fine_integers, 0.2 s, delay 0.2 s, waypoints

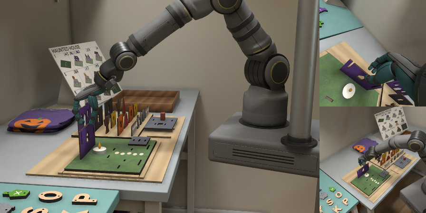R 504 292 111, 3 1 -100, 97 24 3, 16, tips 13 25 105, 18 54 106, 3 54 106. Base. Camera -160 1185 415, 42 -88 -23, -90 -43 -1
50365,29195,11077,19300,24548,428,1632,1267,2498,10468,1804,5384,10588,299,5396,10550,0,0,0

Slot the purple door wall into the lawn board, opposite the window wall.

53861,24218,14077,19319,24505,319,1686,1203,2460,10465,1806,5378,10589,302,5392,10554,80,-30,0
